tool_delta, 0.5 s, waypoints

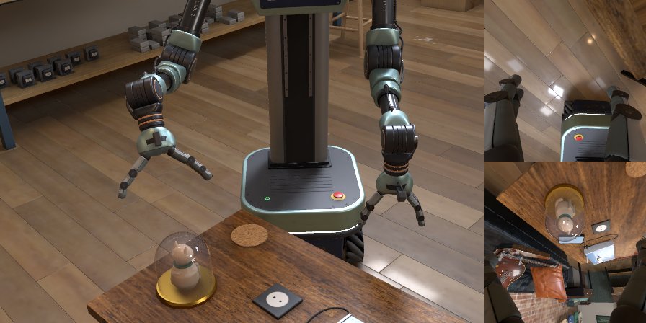R -216 706 1146, 19 82 -54, 94 0 34, 126, tips 0 -102 126, 12 101 129, -12 101 129. L 336 891 1246, 0 100 0, -100 0 4, 126, tips 0 75 145, 12 -74 147, -12 -74 147. Camera 937, -3 49 87, 100 6 0

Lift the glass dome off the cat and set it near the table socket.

R529500540t500500500i500501499m500501499 L500500549
